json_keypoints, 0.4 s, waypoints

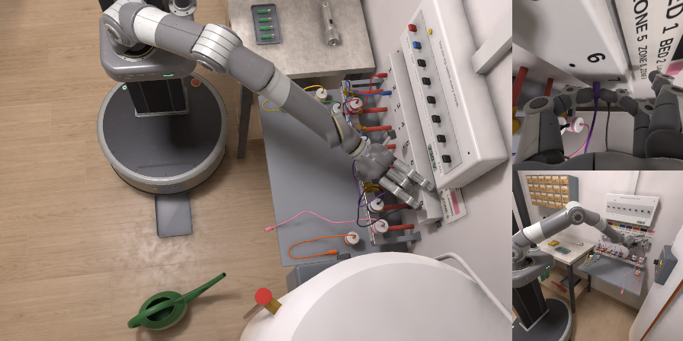R 617 753 256, 57 75 -33, 50 1 87, 7, tips 0 -18 157, 30 95 176, 0 12 160, -30 95 176. Base. Camera 955 191 1597, -30 9 -95, 11 99 6
{"arm": {"points": [548.6, 662.5, 296.0, 610.2, 752.5, 244.1, 623.6, 752.8, 267.5], "thumb": [0.0, -18.1, 156.6], "index": [30.3, 95.3, 175.8], "middle": [0.0, 12.2, 159.8], "ring": [-30.3, 94.7, 176.0]}, "base": [0.0, 0.0, 0.000]}

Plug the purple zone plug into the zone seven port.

{"arm": {"points": [550.4, 658.1, 295.9, 613.4, 748.2, 246.8, 623.4, 748.4, 264.1], "thumb": [0.0, -0.4, 146.8], "index": [30.3, 95.0, 176.0], "middle": [0.0, -19.0, 136.9], "ring": [-30.3, 94.6, 176.1]}, "base": [0.0, 0.0, 0.002]}
